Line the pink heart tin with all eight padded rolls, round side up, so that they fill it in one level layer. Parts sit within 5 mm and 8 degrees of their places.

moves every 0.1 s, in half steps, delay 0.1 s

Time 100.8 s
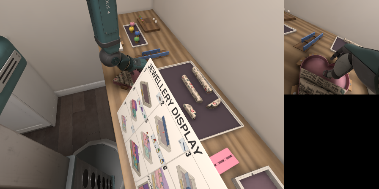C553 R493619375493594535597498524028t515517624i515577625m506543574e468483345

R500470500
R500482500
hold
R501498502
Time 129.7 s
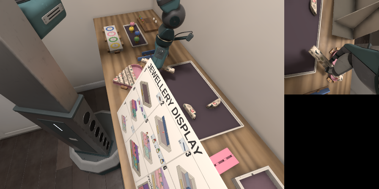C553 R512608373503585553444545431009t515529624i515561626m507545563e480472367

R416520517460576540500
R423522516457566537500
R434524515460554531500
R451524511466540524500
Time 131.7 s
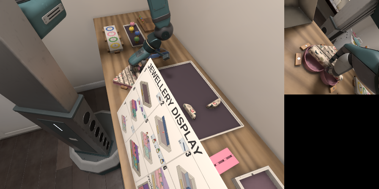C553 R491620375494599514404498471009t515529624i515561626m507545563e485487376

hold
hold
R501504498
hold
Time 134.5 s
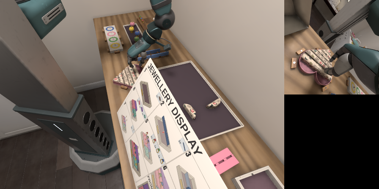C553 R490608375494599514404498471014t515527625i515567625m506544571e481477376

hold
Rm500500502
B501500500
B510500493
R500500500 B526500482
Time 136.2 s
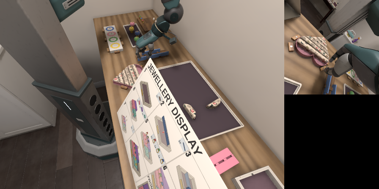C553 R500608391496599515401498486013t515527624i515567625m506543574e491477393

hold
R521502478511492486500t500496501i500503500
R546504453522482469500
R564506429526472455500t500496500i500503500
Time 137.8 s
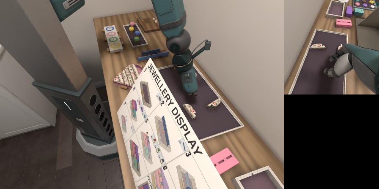C553 R555612340541580544511543411019t515523624i515570626m506544574e485484363

R569504439450458478500
R550502454459470483500
R535502467470480488500
R518502483484490492500
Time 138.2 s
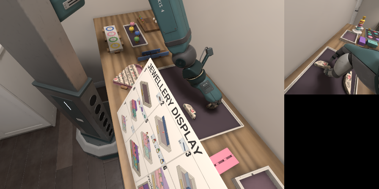C553 R570613326543586527546505411019t515523624i515570626m506544574e486496359

hold
hold
R499500502500500500500
R501502503
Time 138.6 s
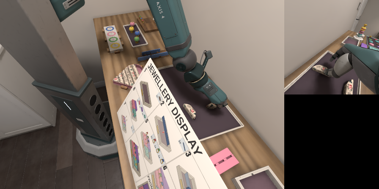C553 R572613324544587524548500413019t515523624i515570626m506544574e486497359

R508510505
R515522510500498500500
R522532514500496500500
R523538517500496500500
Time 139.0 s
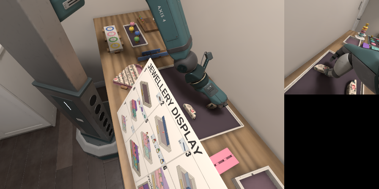C553 R574617326543587525550500413019t515523624i515570626m506544574e487502360

R516534512
R507530504
R500522500500500500500
R498516499
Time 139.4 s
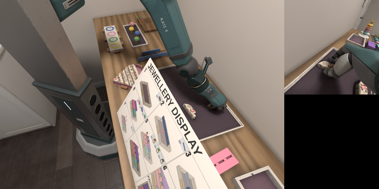C553 R577623327543587526551500414019t515523624i515570626m506544574e488510361

hold
R500502500
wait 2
Rt500505500i500495500
hold
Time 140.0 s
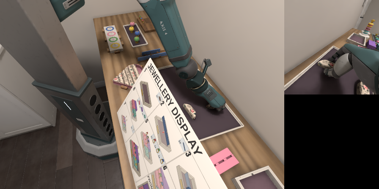C553 R577624327543587526551500414019t515523624i515570626m506544574e488511361

Ri500495500
Rt500504500i500494500
Ri500494500
Rt500499500i500498499
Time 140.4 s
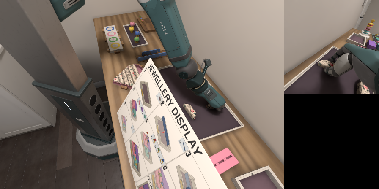C553 R577624327543587526551500414012t515527624i516565626m506544574e488511361

Rt500504499i500495498m500500499
Rt501508498i501493497m500500497
R500498500i501494498
R500490500t501509498i501494498m500500497
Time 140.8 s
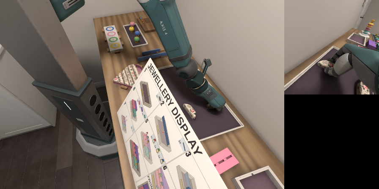C553 R577624327543587526551500414011t515527624i515563625m506544573e488511361

R500480500m500500497
R500464500m500500497
R500454500m500500497
R500452500
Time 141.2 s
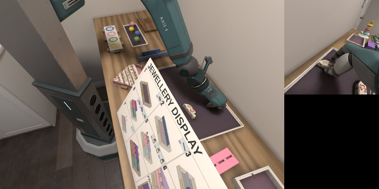C553 R577619327543587525551500414010t515528624i515564625m506544569e488504361

R499456502m500500497
R500468500
R500480500
R500492500m500500497
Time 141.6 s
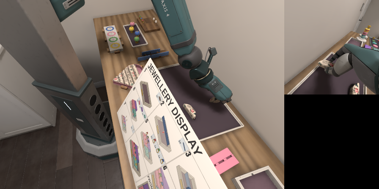C553 R576611327543587525551500414010t515528624i515564625m506544566e488498361

hold
hold
R492496535500496500500m500501498
R481490571500490500500
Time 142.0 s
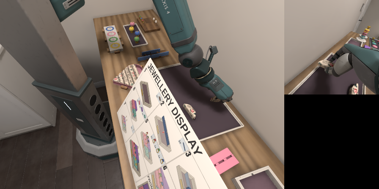C553 R576610328543587526551500414010t515528624i515564625m506544564e488496362

R474486604500486500500
R470484618500482500500
R469484627500480500500
R469484632500480500500
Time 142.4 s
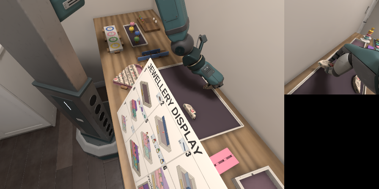C553 R571607349540587529560500420011t515528624i515564625m506545562e489486371

R470484635500478500500
R470484635500478500500
R470484635500476500500
R470484635500476500500
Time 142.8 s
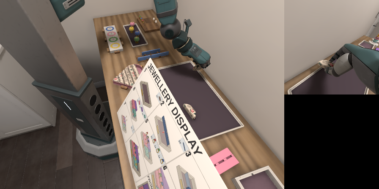C553 R564604376536587535571499430011t515528624i515564625m506545562e490478384

R470484635500476500500
R470484635500476500500
R470484635500474500500
R470484635500474500500
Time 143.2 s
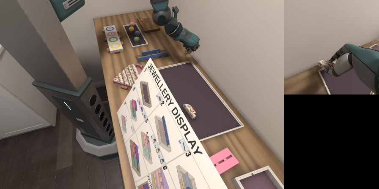C553 R557601403529587540583498444011t515528624i515564625m506545562e489473398

R468484633500474500500
R469484632500474500500
R471486621500476500500
R473488606500478500500
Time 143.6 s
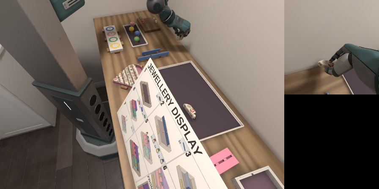C553 R551598426522587544591498458011t515528624i515564625m506545562e487470408

R479490582502484501500
R487494558502490501500
R494496532501494498500
hold
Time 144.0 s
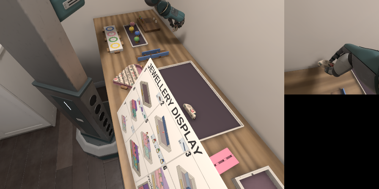C553 R546596444516587547595498470011t515528624i515564625m506545562e484468418

R498500503
hold
hold
hold
Rt499507498i501493499 B498500501
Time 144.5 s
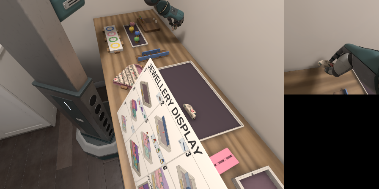C553 R546596445517587547596498471011t515528624i515564625m506545562e484468418

B493500506
B485500513
B476499522
B467499530
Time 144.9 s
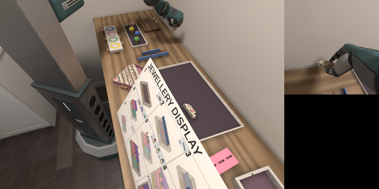C553 R544596444516587547596498472011t514529624i515564626m506545562e482468415

R498498499 B459498536
B453498540
B447497545
Rt502507499 B441497549
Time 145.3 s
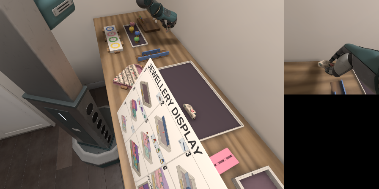C553 R533596440511587549598498482011t514529624i515564626m506545562e473468405

B436496552
R499500499 B432496555
B429496557
B427496557
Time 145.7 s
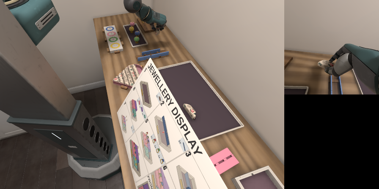C553 R518596434504587550600498496011t515529624i515564626m506545562e465468393

B426495558
B426495559
B427495556
B429496553
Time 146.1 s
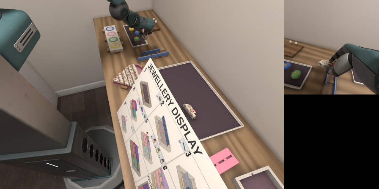C553 R500596422495587550599498513011t515529624i515564626m506545562e455468373

R501500502 B432496551
B436496549
B441497546
B447497540
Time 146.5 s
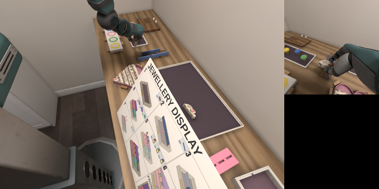C553 R485596407487586548595498530011t515529624i515564626m506545562e449468348

B453498536
B459498531
B467498525
R501500502 B475499519
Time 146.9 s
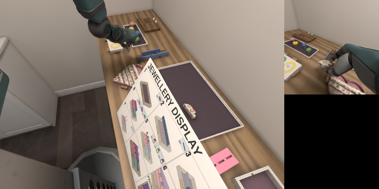C553 R478596397482586547592498540011t515529624i515564626m506545562e448468335

R502500501 B484499511
B492499505
hold
hold
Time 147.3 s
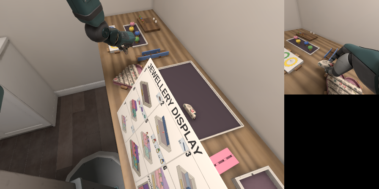C553 R477595393481587546591498542011t515529624i515564626m506545562e449468332

hold
R499500498
hold
hold
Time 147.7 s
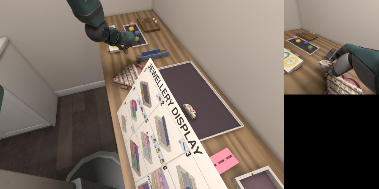C553 R477596393481587546591498542011t515529624i515564626m506545562e448468332

hold
hold
hold
R517518493500504500500 B500500500
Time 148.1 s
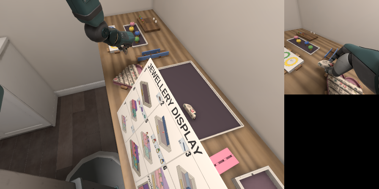C553 R476596393481587546590498543011t515529624i515564626m506545562e448468332

R536538486500506500500
R550554480499510498500
R558560476499512498500
R558562476499512498500
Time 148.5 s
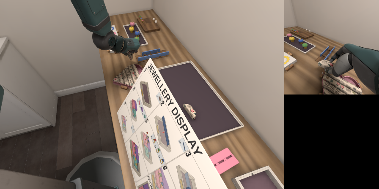C553 R485606390484587547593497537011t515529624i515564626m506545562e455477332

R548556478499510498500
R535544484
R524530489500504500500
R513516494
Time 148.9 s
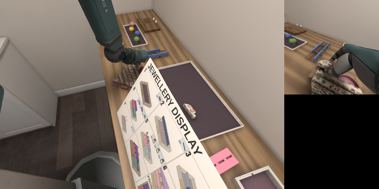C553 R493615387487587548595497532011t515529624i515564626m506545562e460487332

hold
hold
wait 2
R499510498502502499500
R499518498502502501500
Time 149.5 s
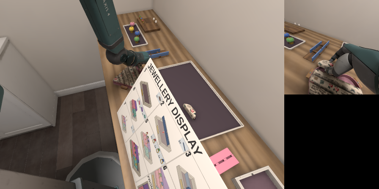C553 R494616386487587548595497532011t515529624i515564626m506545562e461488332

R499520498502502501500
R500514500
R500512500
R500510500
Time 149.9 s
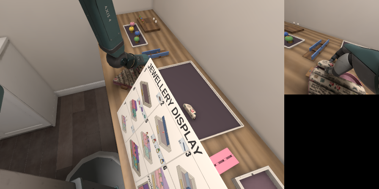C553 R494620386487586549595497530011t515529624i515564626m506545562e461492333

hold
hold
hold
hold
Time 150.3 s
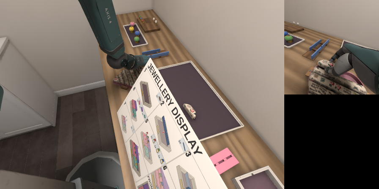C553 R494620386487586549595497530011t516529624i515564626m506545562e461492333

Rt499506498i501493498
R502504499t499503499i500497499
Rt500499500i500501500
Rt500497500i500503500
Rt500496500i500503500
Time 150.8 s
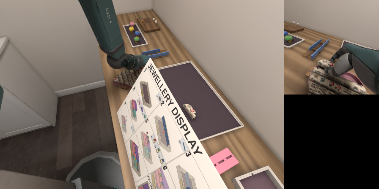C553 R494620386487586549595497530012t517528624i515566626m506545562e461492333

hold
hold
R500494500
R500484500t498498501
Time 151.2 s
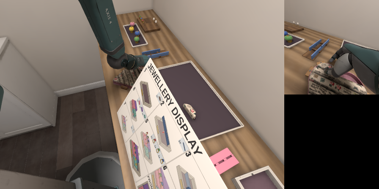C553 R494620386487586549595497530016t517525624i515568626m506545562e461492333

R500470500t498500501i500501500m500499502
R499458498m500499506
R500454500m500500507
R500460500m500501507
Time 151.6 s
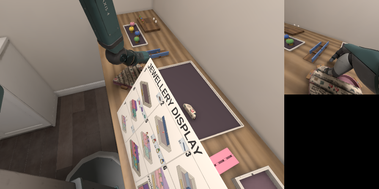C553 R494613386487586549595497530016t515525625i515569626m506544567e460485331

R500472500m500500502
R500482500i500499500m500500502
Rm500500502
hold
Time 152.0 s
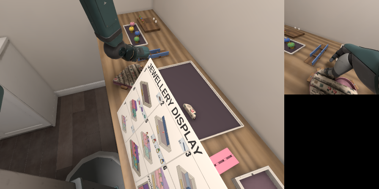C553 R494608386487586549595497530016t515525625i515569626m507544571e459481330

Rm500500502
Rm500500502
R498498501t500499500i500501500
R482492509498500507500t500498500i500502500
R455486523497502518500m500499501
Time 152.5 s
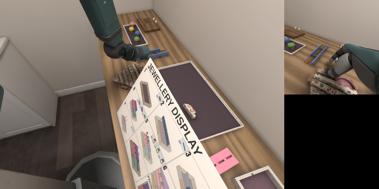C553 R493608386487586549595498530016t515525625i515569626m507544573e459481330

R428476539495504526500
R410472550493504533500
R402468557491506534500
R398468558488506532500
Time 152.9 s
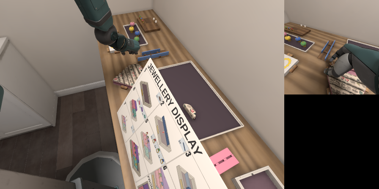C553 R478603394471584546595518527018t515523625i515570626m507543574e451474333

R404468552487506528500
R413472547486506525500
R430478538489506520500
R447486527491504513500
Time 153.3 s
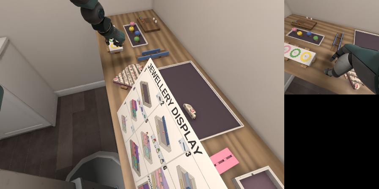C553 R457597405456580540590540519018t515523625i515570626m507543574e438467337

R469490517494502508500
hold
hold
hold
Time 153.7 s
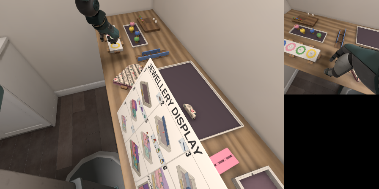C553 R453595407453580538588543517018t515523625i515570626m507543574e435466337

B500500499
B502500494
B504500484
B507500474
B510500464
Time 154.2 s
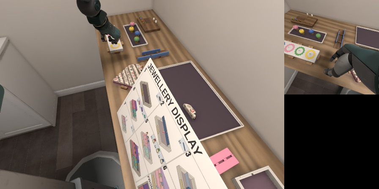C553 R457595407455580539589543515018t515523625i515570626m507543574e438467338

R502500499 B512500455
B514499447
R502500499 B516499440
R502500499500502500500 B519499433
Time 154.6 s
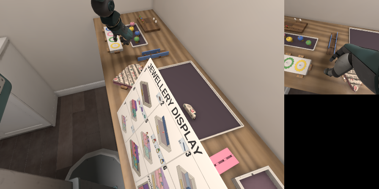C553 R476595404461580545590543502018t515523625i515570626m507543574e449466338

B520499428
B521499423
R502500499 B521498419
B522498416
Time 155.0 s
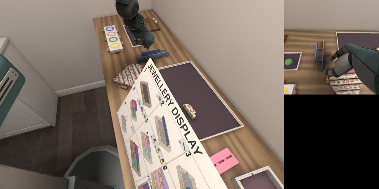C553 R504595396471580553588543483018t515523625i515570626m507543574e464466337

B523498417
B523498418
B522498419
B521498421
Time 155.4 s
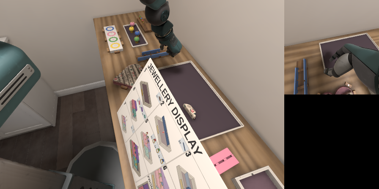C553 R533596379485580558582543462018t515523625i515570626m507543574e480466332

R501500498 B520498426
B518498431
B517499437
R498500499 B515499444
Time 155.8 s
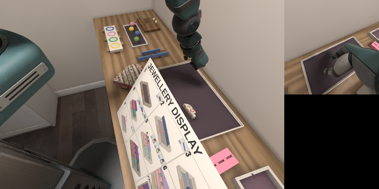C553 R554596358498580560572543445018t515523625i515570626m507543574e492467324

B513499452
R499500502 B510499460
B508499470
B505499480
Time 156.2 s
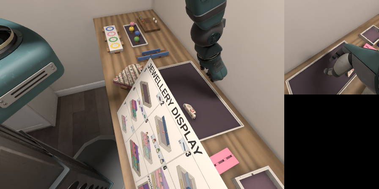C553 R565596344506580560564543436018t515523625i515570626m507543574e498467319

B503499489
R497498501
hold
R500500500
